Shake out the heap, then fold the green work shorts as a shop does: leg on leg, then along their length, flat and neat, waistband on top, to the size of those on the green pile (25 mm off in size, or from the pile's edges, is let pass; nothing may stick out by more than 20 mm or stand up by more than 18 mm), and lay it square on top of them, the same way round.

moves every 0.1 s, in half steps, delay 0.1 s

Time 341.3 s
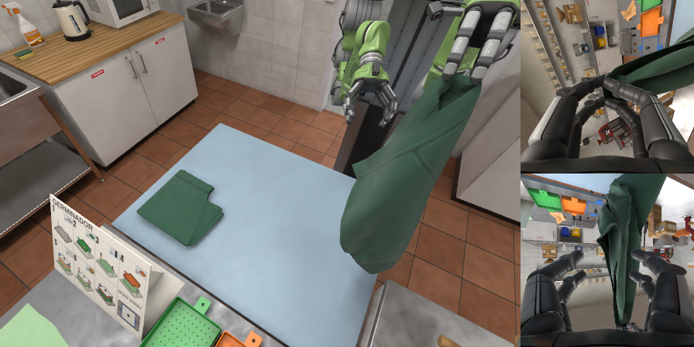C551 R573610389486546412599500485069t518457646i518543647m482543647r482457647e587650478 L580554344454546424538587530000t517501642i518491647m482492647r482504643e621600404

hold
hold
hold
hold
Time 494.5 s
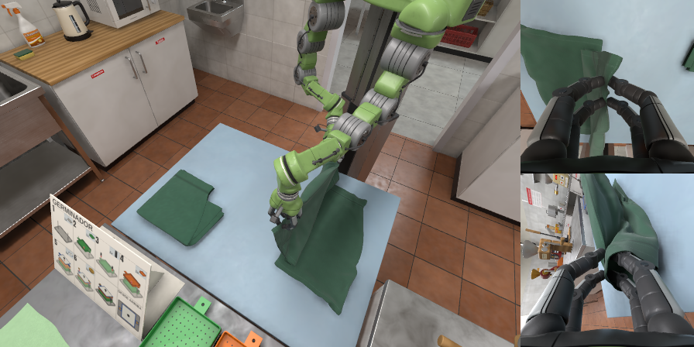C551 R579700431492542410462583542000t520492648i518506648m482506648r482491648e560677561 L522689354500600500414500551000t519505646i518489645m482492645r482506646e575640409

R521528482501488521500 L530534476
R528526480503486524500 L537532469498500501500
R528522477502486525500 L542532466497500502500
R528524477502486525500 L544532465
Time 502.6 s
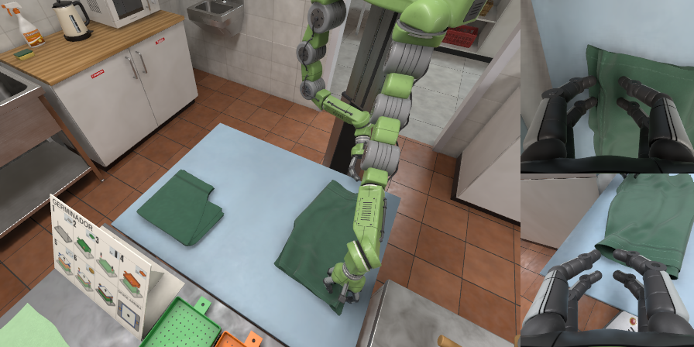C551 R612719425493553416402512515016t518484647i518516646m482516646r482484646e567681538 L568728314497600493414501551030t518523646i518477646m482477647r482523646e595648389

Re502496499 Le501518502
Re502496499 Le501520502
hold
R487488499504504495500t500495500i500505500m500505500r500495500 L502488506500494500500t500506500i500495500m500495500r500506500
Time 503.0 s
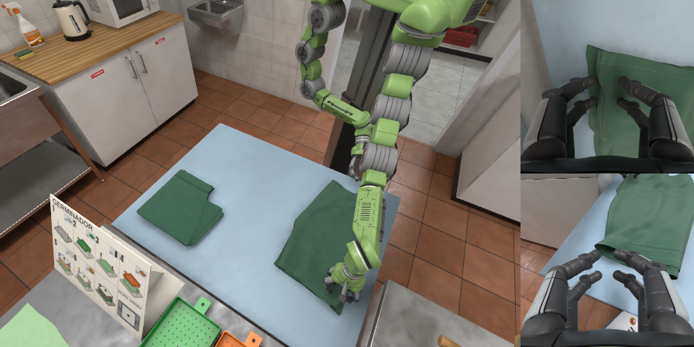C551 R612719425493553416402512515016t518484647i518516646m482516646r482484646e567680538 L568728314497600493414501551030t518523646i518477646m482477647r482523646e595652390

R461466491511512488500t500489500i500511500m500511500r500489500 L504468510500484500500t500511500i500489500m500489500r500511500
R439448487519518481500t500484500i500516500m500516500r500484500 L505454516503476501500t500512500i500488500m500488500r500512500
R431440485521520477500t500485500i500516500m500516500r500484500 L505448516503472501500
R437450483517522478500 L506454517503472501500
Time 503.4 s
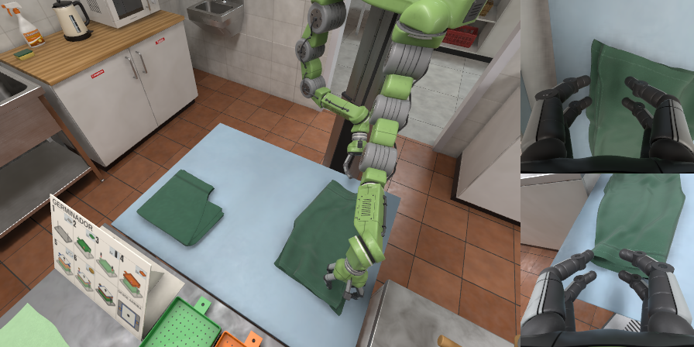C551 R599709422492565424407523530049t518467647i518532646m482532646r482468646e567678537 L569718317498600494406500535054t518535646i518465646m482465647r482535646e596653393

R452472481510528479500 L508470521503474501500
R463488479506532480500r500498500 L511484521503474501500
R467494478504532481500 L512488523503474501500
R467494481504530481500 L512486523503474501500
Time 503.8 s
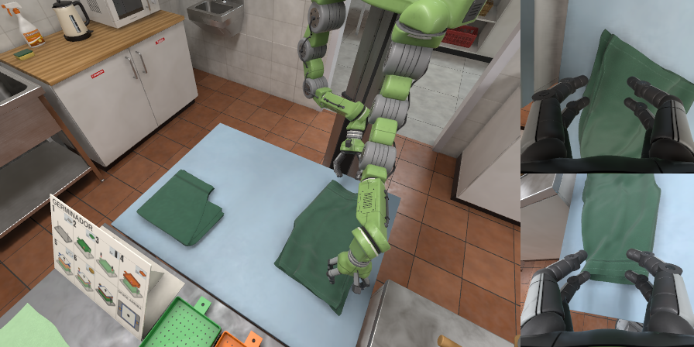C551 R591707418487570430419533548055t518464647i518536646m482536646r482464646e569677532 L570715320498600495402499518055t518536646i518464646m482464647r482536646e597656396

R467492481502530480500 L510486522502474499500
R467494481502532480500 L510486522502476499500
R467494481504532481500 L511488524503476501500
R501498502500500500500 L501498502500500500500
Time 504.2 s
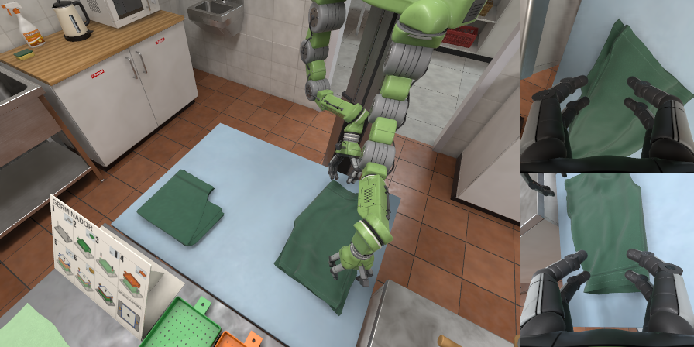C551 R583706413483574435438543565055t518464647i518536646m482536646r482464646e571676526 L573712325499600496400499500055t518536646i518464646m482464647r482536646e599658400

R516500511
hold
hold
hold
R497500502499502498500 L500496504
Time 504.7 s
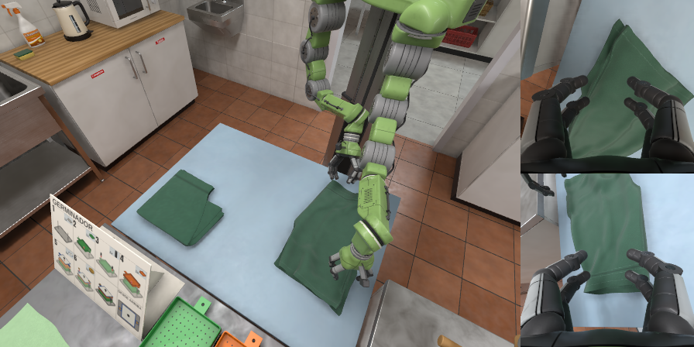C551 R585706414484573433433541561055t518464647i518536646m482536646r482464646e571677528 L572713323499600495400499504055t518536646i518464646m482464647r482536646e598657399

R472500501502510492500 L500494504500494500500
R447500498502516485500 L502492506503488501500
R434500497503520479500 L502490506503486501500
R430502497503522479500 L503490505502486499500
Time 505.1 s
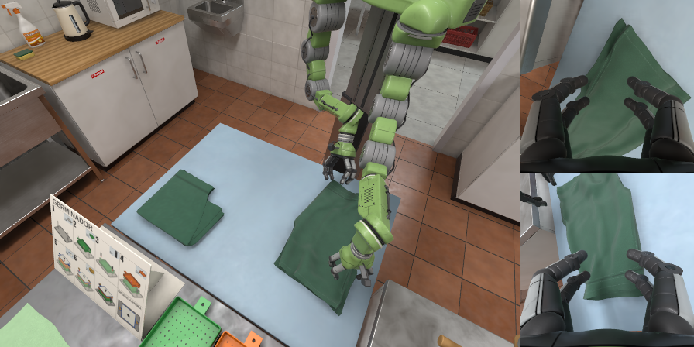C551 R576706414485575436444547568055t518464647i518536646m482536646r482464646e570677527 L572712324499600497400499497055t518536646i518464646m482464647r482536646e598657399

R432500498503524479500 L503490508503486498500
R432500498504524481500 L503490508504488500500
R434500497504522481500 L504488507503488501500
R436500496504522481500 L504488507503486501500
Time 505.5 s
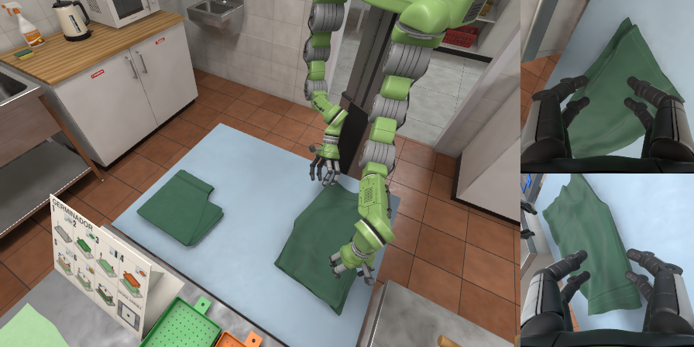C551 R561707413486580441464551578055t518464647i518536646m482536646r482464646e568676525 L573710325500600499401500488055t518536646i518464646m482464647r482536646e598656398

R453496490503526482500 L505488516503480501500
R469494482504530483500 L510488522500474500500
R477494479505532485500 L512488526500472500500
R480492480504532483500 L512486526500472500500
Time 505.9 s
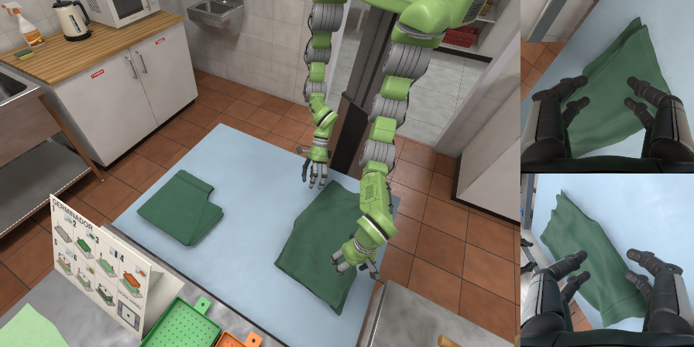C551 R553707409485583446488552584055t518464647i518536646m482536646r482464646e566675517 L574708329499600499404499470055t518536646i518464646m482464647r482536646e599658401

R480492480504530483500 L512486526502472499500
R479492478505530482500 L511486524502470499500
R479494478505530482500 L511486524500470500500
R479494478504530483500 L512488526500472500500
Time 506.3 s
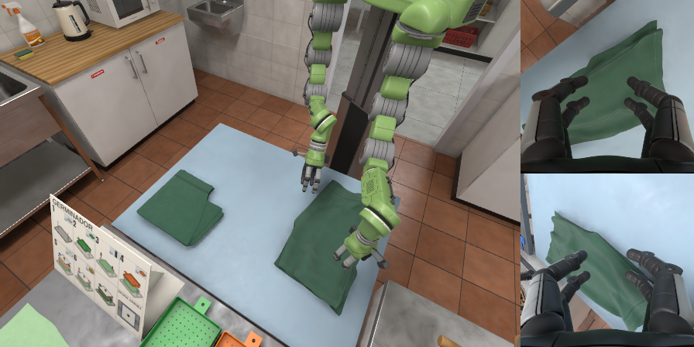C551 R548705403485587454518549586055t518464647i518536646m482536646r482464646e565672508 L577705334500600499415499448055t518536646i518464646m482464647r482536646e601660405

R479492478505530485500 L512488526502472499500
R480492480505532485500 L510486527502472499500
R480492480504532483500 L509486525500472500500
R479492478504530483500 L511486524500472500500
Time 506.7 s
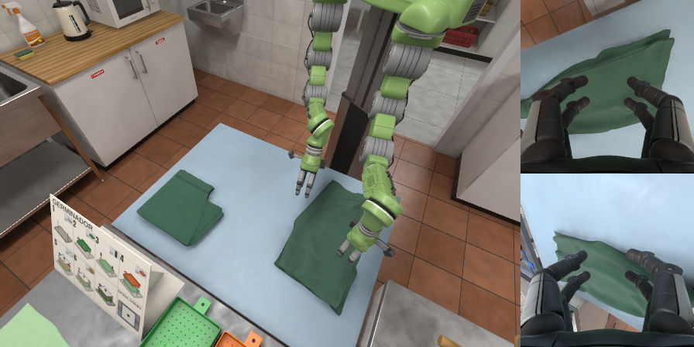C551 R543704398486591460543542580055t518464647i518536646m482536646r482464646e563668499 L579703339500600499428499431055t518536646i518464646m482464647r482536646e602662410

R479492478504530483500 L512488526503472501500
R481492481504528483500 L511488524503474501500
R488494489501518490500 L505492516500484500500
R496496498501506497500 L503496508
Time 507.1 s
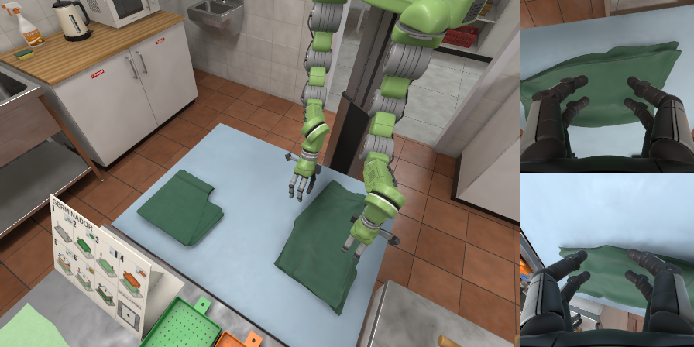C551 R540703394488593464559536573055t518464647i518536646m482536646r482464646e560663491 L580701342500600499439499421055t518536646i518464646m482464647r482536646e604662413

hold
hold
hold
hold
R499500503 L499498503
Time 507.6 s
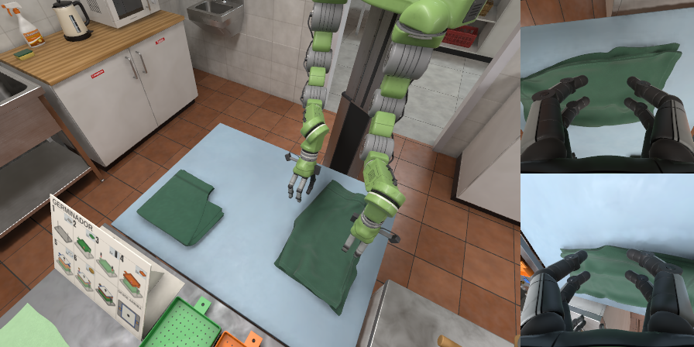C551 R540703394488593465559535573055t518464647i518536646m482536646r482464646e560663491 L580701343500600499439499421055t518536646i518464646m482464647r482536646e604662413

R499500506 L498498504 B501500501
R498498508500502500500 L494498506 B501500503
R495498510 L493498507500502500500 B502500505
R493498511500502500500 L492498510 B502501506
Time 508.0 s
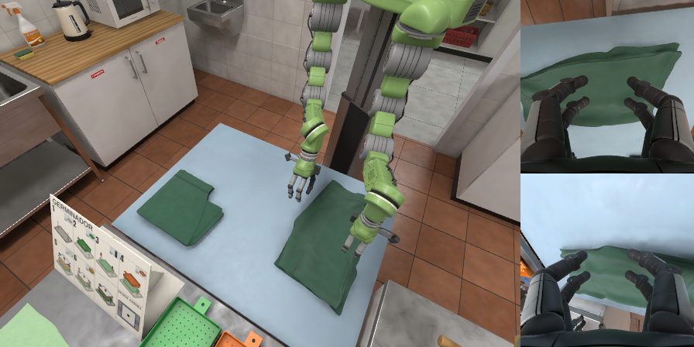C551 R540703395488593465559535573055t518464647i518536646m482536646r482464646e559664491 L580701343500600499439500421055t518536646i518464646m482464647r482536646e604662413

R494498513498504501500 L490496511500504500500 B503501508
R493498516 L486498511500504500500 B504501509
R493498519500504500500 L484498512500504500500 B504501510
R489498521500506500500 L480498514500506500500 B505501512
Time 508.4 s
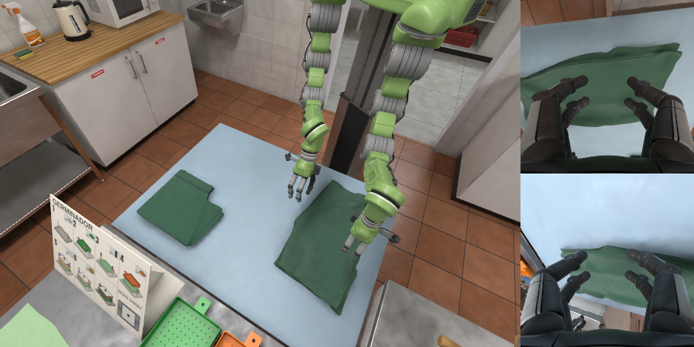C551 R540703394488593464559536572055t518464647i518536646m482536646r482464646e558665491 L580701343500600500439500421055t518536646i518464646m482464647r482536646e604662412

R488500523500506500500 L479498515500506500500 B505501514
R487500526500506500500 L475498517500506500500 B506501515
R486500528500506500500 L474498519500506500500 B506501515
R486498528500506500500 L474498519500506500500 B507501517
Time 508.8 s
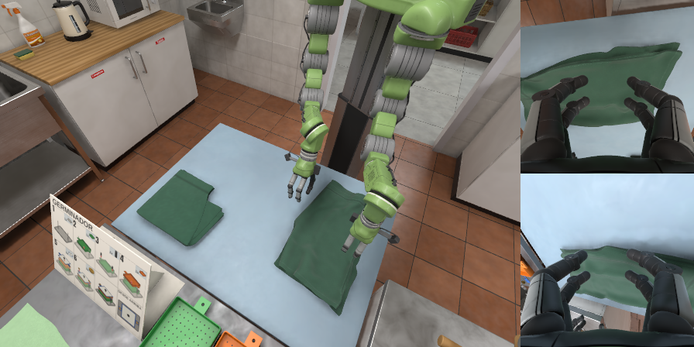C551 R539704395488593464559536572055t518464647i518536646m482536646r482464646e557667491 L580701343500600500439500421055t518536646i518464646m482464647r482536646e604663412

R484498529500508500500 L470498520500508500500 B507502518
R484498531500508500500 L468496521501508502500 B508502519
R485500532501508502500 L469498522501508502500 B508502520
R483498533501508502500 L467498523500508500500 B508502521
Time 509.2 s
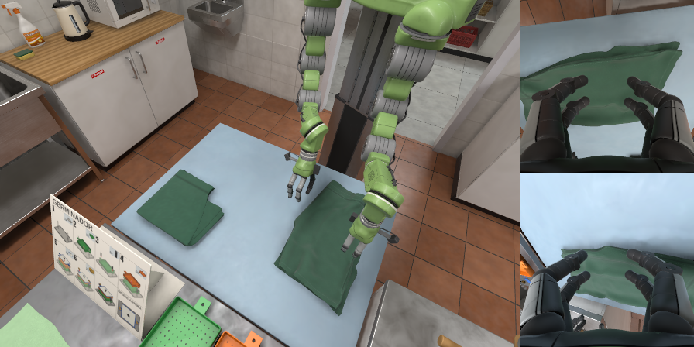C551 R540703394488592464559536572055t518464647i518536646m482536646r482464646e555669491 L580701343500600500438500421055t518536646i518464646m482464647r482536646e605663411

R481498535502510499500 L465498525500508500500 B508502522
R479498538500510500500 L465498524498508501500 B509501523
R480500539500510500500 L463498525498510501500 B509502523
R479500539500510500500 L461498526500510500500 B510502523
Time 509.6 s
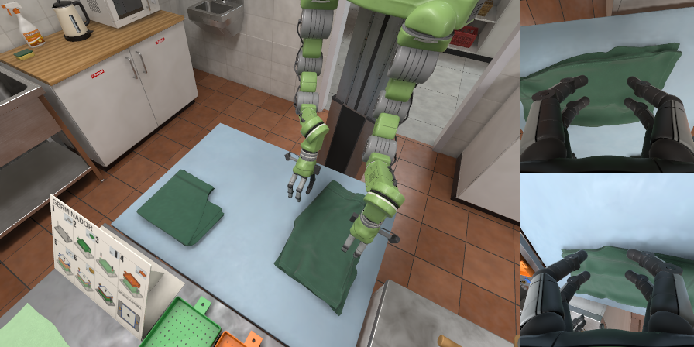C551 R539703395488593464559536572055t518464647i518536646m482536646r482464646e552671490 L580701343500600499439499421055t518536646i518464646m482464647r482536646e606663411

R480500538500510500500 L461498526500510500500 B510502524
R480500537500508500500 L463498526500510500500 B510502525
R478500541502510499500 L460498526501510502500 B510502525
R480498542502510499500 L461498527501510502500 B510502525
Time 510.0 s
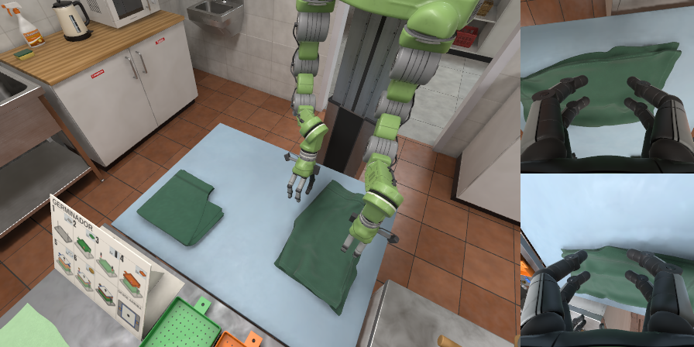C551 R539703395488593464559535572055t518464647i518536646m482536646r482464646e549672489 L580701342500600499438499421055t518536646i518464646m482464647r482536646e607664411

R479498540501510502500 L461498529500510500500 B510502525
R478500539501510502500 L460498528500510500500 B509502525
R480500540500510500500 L460498527500510500500 B509502525
R479498540500510500500 L459498526500510500500 B510503525
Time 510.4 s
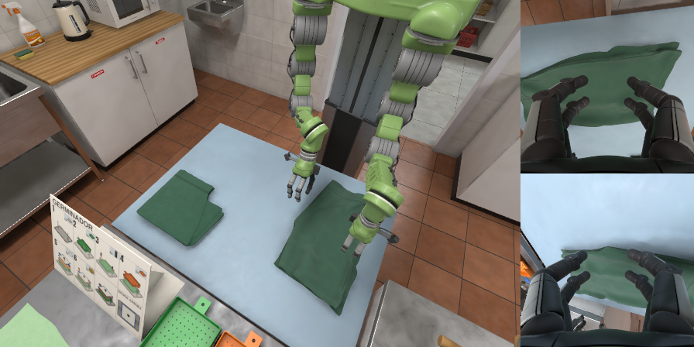C551 R539703395488593464559536572055t518464647i518536646m482536646r482464646e546673489 L580701343500600499438500421055t518536646i518464646m482464647r482536646e608664410

R480498539500510500500 L461498527500510502500 B510503524
R479500537500510500500 L462498524500510502500 B510502523
R480500536500510500500 L464498523500508500500 B509502523
R480500538500510500500 L463498524500508500500 B509502523
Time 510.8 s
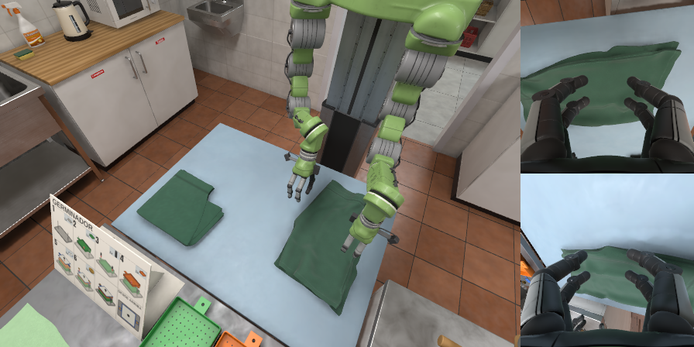C551 R539703394488592464559536572055t518464647i518536646m482536646r482464646e543674489 L580701342500600499439500421055t518536646i518464646m482464647r482536646e609664409

R481500535502508502500 L465500525500510500500 B509502522
R482498533502508502500 L467498524500508500500 B508501521
R484498532500508500500 L466498522500508500500 B508501520
R483500532500508500500 L470498521500508502500 B508502520
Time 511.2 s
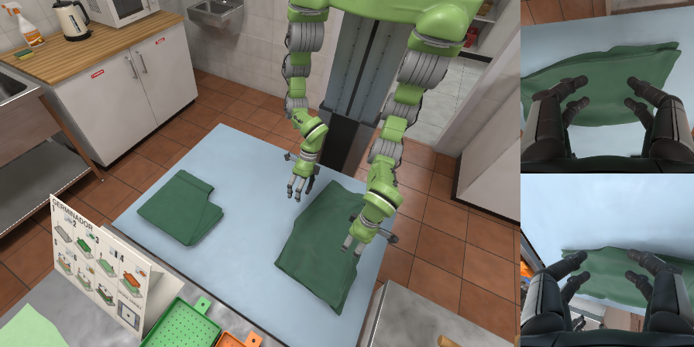C551 R539703394488593464559536572055t518464647i518536646m482536646r482464646e541674488 L579701343500600499438500421055t518536646i518464646m482464647r482536646e610664409

R484500529500508500500 L472498520500508502500 B507502519
R486500527500508500500 L473500518500506500500 B506501517
R487500527500506500500 L475498517500506500500 B506501515
R487500525500506500500 L477498517500506500500 B506502515
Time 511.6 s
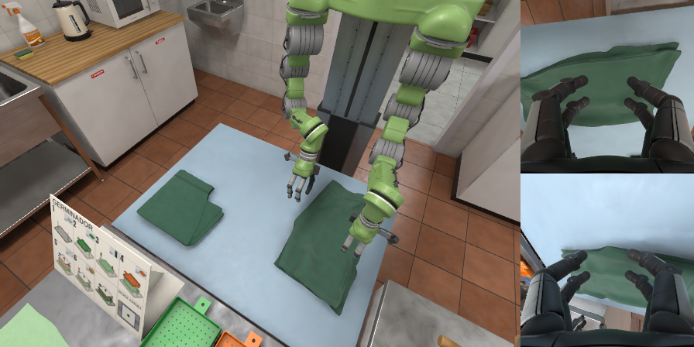C551 R539703394488593464559536572055t518464647i518536646m482536646r482464646e539675488 L580701343500600499438500421055t518536646i518464646m482464647r482536646e611664408

R489500522 L478498515500506500500 B506501514
R490498518500504500500 L480500512 B505501512
R490500518500506500500 L482498512500504500500 B504501510
R492500516 L486498512500504500500 B504501509
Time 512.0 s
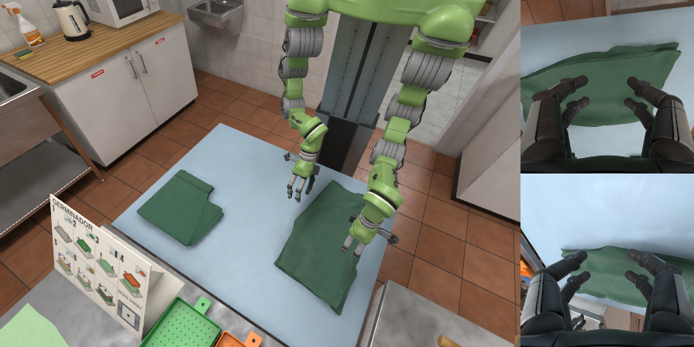C551 R539704394488593464559535572055t518464647i518536646m482536646r482464646e538674488 L579701342500600499439500421055t518536646i518464646m482464647r482536646e612664408

R496498514500502502500 L490498510500504502500 B503500508
R496498512500502502500 L490498508 B502500507
R496498510500502500500 L492498506500502500500 B502501505
L496498506 B502501503
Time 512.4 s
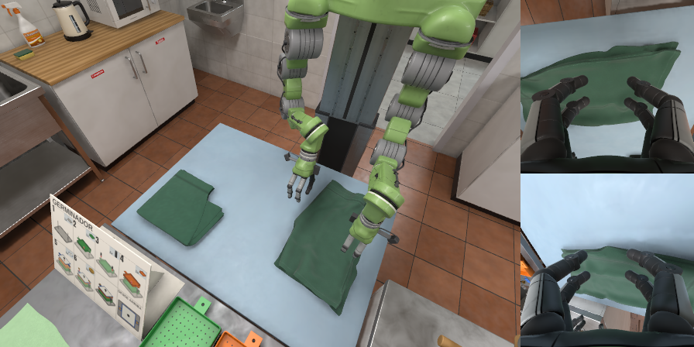C551 R539703394488593464559536573055t518464647i518536646m482536646r482464646e537674488 L580701342500600499439499421055t518536646i518464646m482464647r482536646e613664407

R500500502
hold
hold
hold
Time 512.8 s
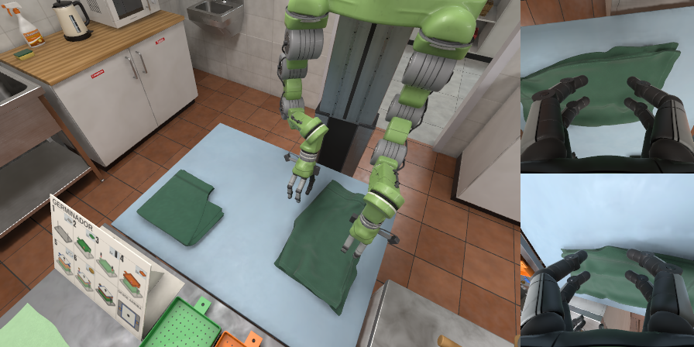C551 R539703394488593464559536573055t518464647i518536646m482536646r482464646e537674487 L580701342500600500439500421055t518536646i518464646m482464647r482536646e613664407

E489502
E465508
E436514
E418518
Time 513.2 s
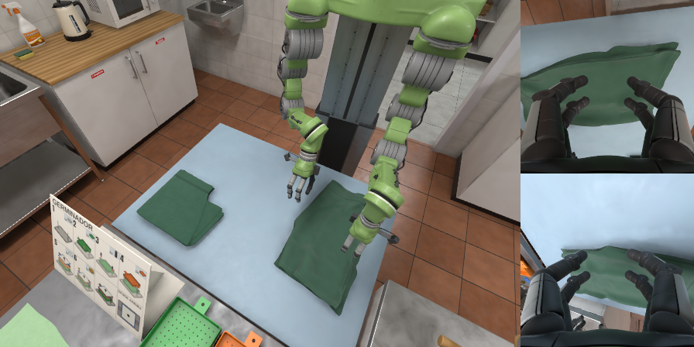C551 R539703394488593464559536573055t518464647i518536646m482536646r482464646e537674487 L580701342500600500439500421055t518536646i518464646m482464647r482536646e613664407

E421517
E445512
hold
hold
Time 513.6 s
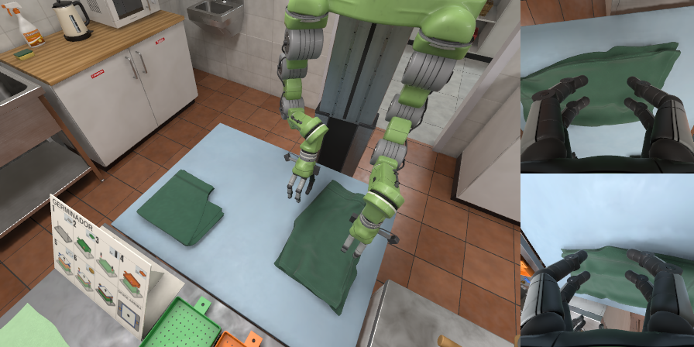C551 R539703394488593464559536573055t518464647i518536646m482536646r482464646e537674487 L580701342500600500439500421055t518536646i518464646m482464647r482536646e613664407

hold
hold
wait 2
R507516480509500496500 L502518506
R514532458520500492500 L504538511e506518510
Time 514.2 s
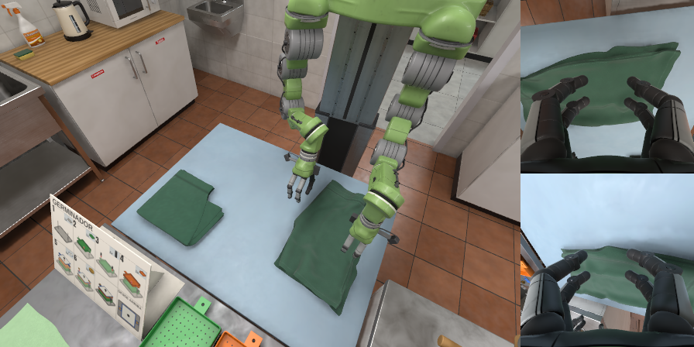C551 R540705393489594467559533574055t518464647i518536646m482536646r482464646e537674484 L580702343500600499439500421055t518536646i518464646m482464647r482536646e613665407

R516538448525500492500 L506546510e508520516
R517538450525500492500 L506546509500498500500
R517538450524500491500 L504546511
R517536450522498491500 L503544514
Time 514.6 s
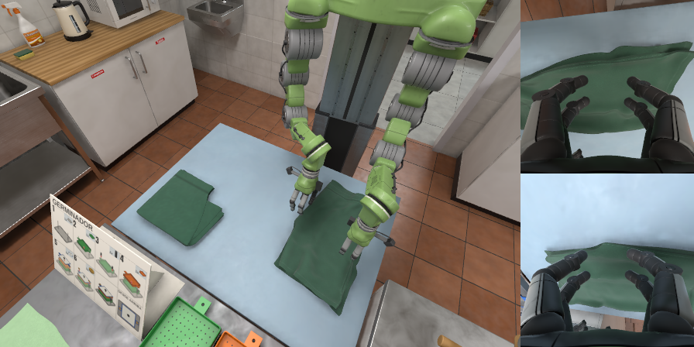C551 R543713383494598483560517578055t518464647i518536646m482536646r482464646e539673465 L581711344500600500439500421055t518536646i518464646m482464647r482536646e614670411

R516536453522498491500 L505544513
R516536457520500492500 L504542511
R509532473513500495500 L503536507
R503526490 L501528504
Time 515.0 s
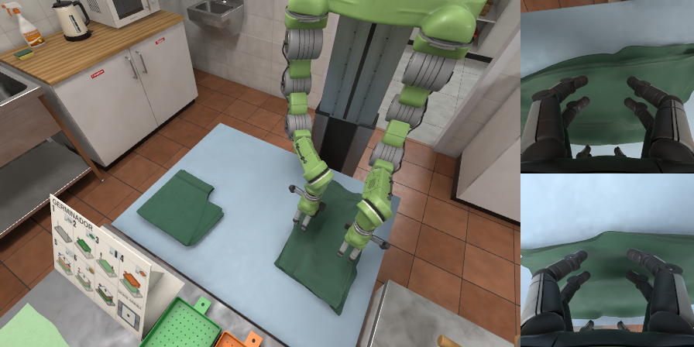C551 R547722373500600500560500580055t518464647i518536646m482536646r482464646e541670449 L581722346500600500439500421055t518536646i518464646m482464647r482536646e616674414

R501524502 L501524504
R501524504 L500522504
R500524504 L499524503
R499524503 L498524501
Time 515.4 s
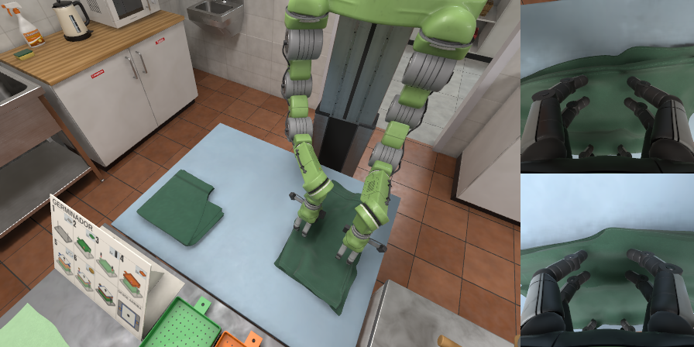C551 R547727373500600500560500580055t518464647i518536646m482536646r482464646e541672449 L581726346500600500439500421055t518536646i518464646m482464647r482536646e616675414

R499526503 L501526502
R501524502 L501522502
R501514502 L501514502
hold
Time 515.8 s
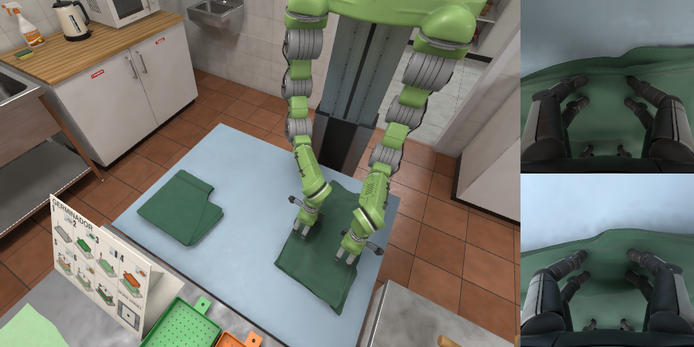C551 R547731373500600500560500580055t518464647i518536646m482536646r482464646e540673450 L581732346500600500439500421055t518536646i518464646m482464646r482536646e616676415

hold
Rt501500500i500500501m500500501
L501502502
Li500500501
Rt500502500i500497500m500497500r500502500 Lt500498500i500502500m500503500r500498500
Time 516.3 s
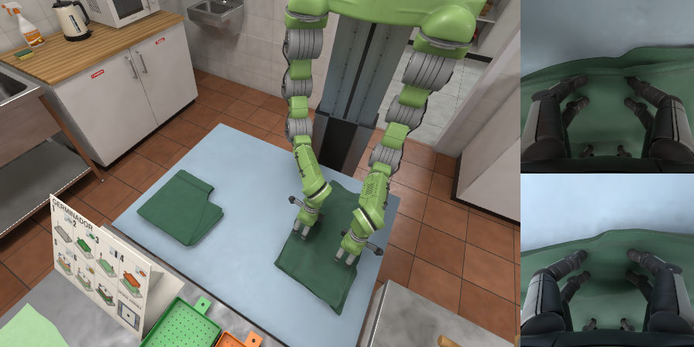C551 R547731373500600500560500580055t519464646i518536647m482536647r482464646e540673450 L581731346500600500439500421055t518535646i518464647m482464646r482535646e616676415

Rt500505500i500495500m500495500r500505500 L503502501t500495500i500505500m500505500r500495500
Ri500495500m500495500
Rt500505500i500495500m500495500r500505500 L504502500t500495500i500505500m500505500r500495500
Rt500505500i500495500m500495500r500505500 L504502499t500495500i500505500m500505500r500495500
Rt500505500i500495500m500495500r500505500 L504502499i500505500m500505500r500495500
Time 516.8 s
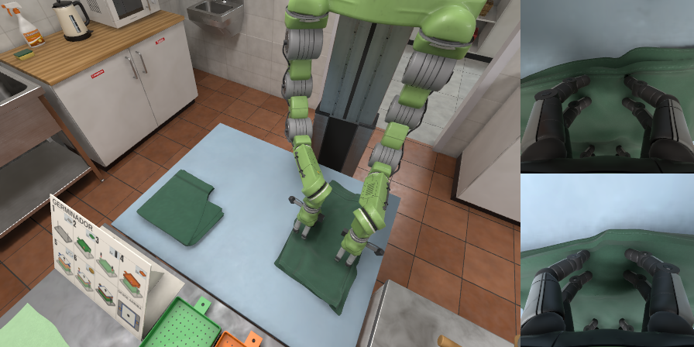C551 R547731373500600500560500580047t518469647i518532647m482532647r482469646e540673450 L582731346500600500439500421045t518530646i518469646m482468646r482531646e616676415

Rt500505500i500495500m500495500r500505500 Lt500495500i500505500m500505500r500495500
Rt500505500i500495500m500495500r500505500 L504502500t500495500i500505500m500505500r500495500
Rt500505500i500495500m500494500r500505500 L504502500t500495500i500505500m500505500r500495500
Rt500505500i500495500r500505500 L504502500t500495500i500505500m500505500r500495500
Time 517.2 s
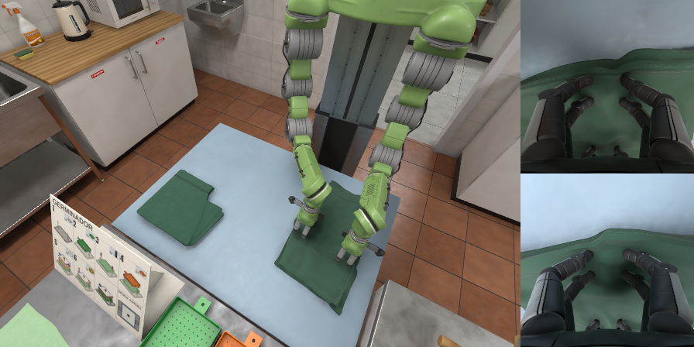C551 R547731373500600500560500580038t518475647i518529647m482528647r482473647e540673450 L582731346500600500439500421035t518525647i518473646m482473646r482526646e617676414

Rt500505500i500494500m500494500r500505500 L504502500t500495500i500505500m500505500r500495500
Rt500505500m500494500r500505500 L504502500t500495500i500505500m500505500r500495500
Rt500505500i500494500m500494500r500505500 Lt500495500i500505500m500505500r500495500
Rt500505500i500494500m500494500r500505500 Lt500495500i500505500m500505500r500495500
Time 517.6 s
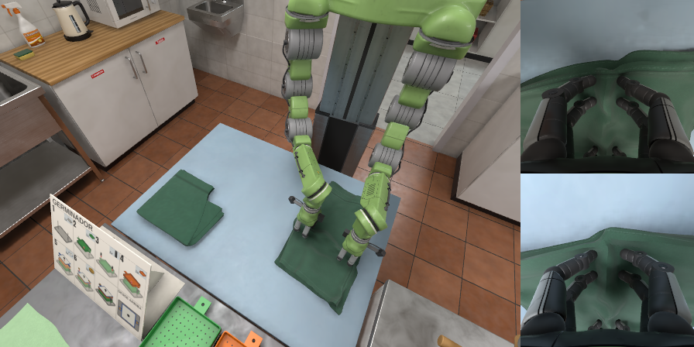C551 R547731373500600500560500580029t518480647i518526647m482524647r482478647e540673450 L583731345500600500439500421026t518520647i518477647m482477647r482521647e617676414

Rt500506500i500494500m500494500r500505500 Lt500495500i500505500m500505500r500495500
Rt500506500i500494500m500494500r500505500 Lt500494500i500505500m500505500r500495500
Rt500506500i500494500m500493500r500506500 Lt500494500i500506500m500505500r500495500
Rt500506499i500493499m500493499 Lt500494500i500506500m500505500r500494500
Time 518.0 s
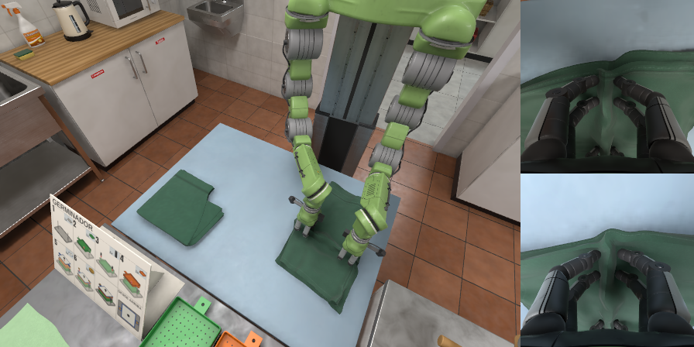C551 R547731373500600500560500580019t518486647i518521647m482519647r482483647e540673449 L583731345500600499439500421015t518514647i518482647m482482647r482516647e617676414

Rt500507499i500493499m500493499r500506499 Lt500494500i500506500m500506500r500494500
Rt500507499i500493499m500493499r500506499 Lt500493499i500507499r500494499
Rr500506500 Lt500492499i500508499m500506500r500494500
Rt500501500i500494500m500494500 Lt500497499i500503499m500506500r500494500
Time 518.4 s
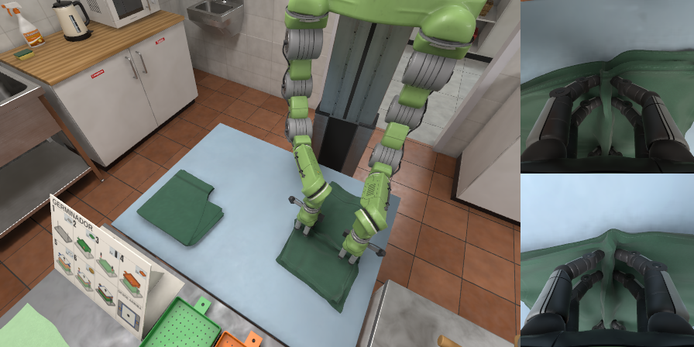C551 R547731373500600500560500580011t518490647i518517647m482514647r482486647e540673449 L583731345500600499439499421009t518510648i518484648m482486647r482512647e617676414

Ri500494500m500494500r500506500 Lt500499499m500507499r500494499
Rm500493499r500508499 Lm500508499r500492499
R500506504t500501499i500493499m500492499r500506499 Lm500508499r500496499
Ri500492499m500497499r500503498 Lt500496498i500505498m500506497r500494497
Ri500495499 Lt500492497i500511496m500511495r500488495
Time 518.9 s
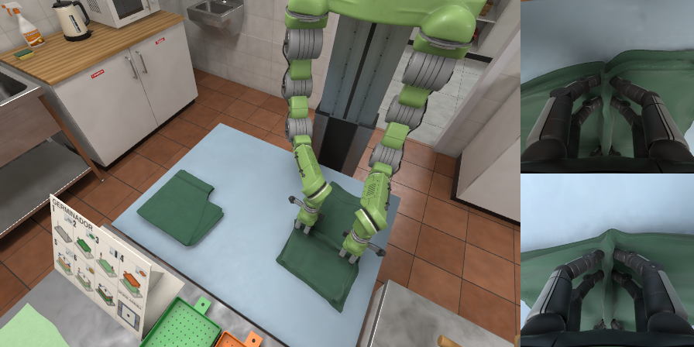C551 R547731373500600500560500580009t518488647i518514648m482511648r482487648e540673450 L583731345500600499439499421008t518509647i518485647m482488648r482511648e617676414

Rt500506498i500493497m500492497r500510496 Lt500490496i500515495m500515493r500484493
Rt500510496i500488494m500487494r500516494 Li500514495
Rt500511496i500486494m500485494r500517494
Rm500486494
hold
